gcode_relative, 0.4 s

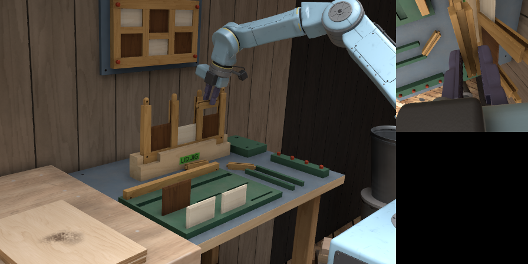R 743 -27 216, 28 1 -96, 96 3 28, 17. Base. Camera -202 987 511, 67 -68 -28, -70 -71 5

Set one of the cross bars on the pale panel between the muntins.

G91 G1 X49.7 Y13.3 Z42.1 A-5.0 B-0.6 C-1.2 S0.4
